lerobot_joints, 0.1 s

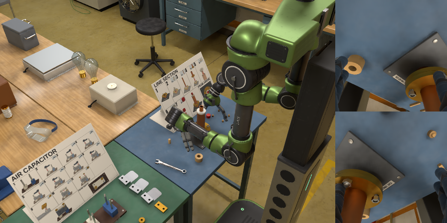R joints -8 -9 100 40 -72 139, 395 -74 953, -24 20 -95, -65 -76 0, 126, tips 0 -80 143, 12 74 146, -12 74 147. L joints -2 -8 100 41 -76 134, 401 110 953, -24 -20 -95, 64 -77 0, 126, tips 0 75 145, 12 -74 147, -12 -74 146. Torso joints 830. Base. Camera -354 1051 2200, 52 -54 -66, -74 -67 -4
{"right_j1.pos": -8.3, "right_j2.pos": -8.7, "right_j3.pos": 99.9, "right_j4.pos": 39.5, "right_j5.pos": -71.9, "right_j6.pos": 139.0, "right_grip.pos": 100, "right_thumb_x.pos": 0.0, "right_thumb_y.pos": -80.2, "right_thumb_z.pos": 143.4, "right_index_x.pos": 11.5, "right_index_y.pos": 74.4, "right_index_z.pos": 146.2, "right_middle_x.pos": -11.5, "right_middle_y.pos": 74.3, "right_middle_z.pos": 146.6, "left_j1.pos": -2.1, "left_j2.pos": -8.2, "left_j3.pos": 99.5, "left_j4.pos": 41.1, "left_j5.pos": -76.2, "left_j6.pos": 133.9, "left_grip.pos": 100, "left_thumb_x.pos": 0.0, "left_thumb_y.pos": 75.4, "left_thumb_z.pos": 145.2, "left_index_x.pos": 11.5, "left_index_y.pos": -73.6, "left_index_z.pos": 146.6, "left_middle_x.pos": -11.5, "left_middle_y.pos": -74.0, "left_middle_z.pos": 146.3, "t1.pos": 830.2, "forward.pos": 0.0, "left.pos": 0.0, "turn_left.pos": 0.0}

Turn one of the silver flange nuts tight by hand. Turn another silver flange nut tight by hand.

{"right_j1.pos": -6.9, "right_j2.pos": -8.1, "right_j3.pos": 99.1, "right_j4.pos": 39.7, "right_j5.pos": -72.9, "right_j6.pos": 137.9, "right_grip.pos": 98, "right_thumb_x.pos": 0.0, "right_thumb_y.pos": -73.2, "right_thumb_z.pos": 145.4, "right_index_x.pos": 11.5, "right_index_y.pos": 74.3, "right_index_z.pos": 146.3, "right_middle_x.pos": -11.5, "right_middle_y.pos": 74.3, "right_middle_z.pos": 146.1, "left_j1.pos": -3.7, "left_j2.pos": -8.4, "left_j3.pos": 99.5, "left_j4.pos": 40.6, "left_j5.pos": -75.1, "left_j6.pos": 135.0, "left_grip.pos": 100, "left_thumb_x.pos": 0.0, "left_thumb_y.pos": 75.5, "left_thumb_z.pos": 144.7, "left_index_x.pos": 11.5, "left_index_y.pos": -73.1, "left_index_z.pos": 146.4, "left_middle_x.pos": -11.5, "left_middle_y.pos": -74.0, "left_middle_z.pos": 146.4, "t1.pos": 830.2, "forward.pos": 0.0, "left.pos": 0.0, "turn_left.pos": 0.0}
